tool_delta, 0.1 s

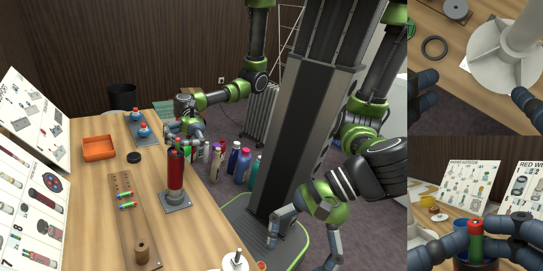R -44 357 525, -30 0 -95, -95 -9 30, 9, tips 0 -13 128, 12 15 130, -12 12 130. L 202 403 246, -33 85 -41, -78 0 62, 69, tips 0 44 146, 12 -43 147, -12 -43 147. Base. Camera 573, 4 52 85, 100 -8 0

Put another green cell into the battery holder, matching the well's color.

R500500500500500500503t500498500i500502500m500502500 L500500500500500500501t500500500i500500500m500500500 B500500500
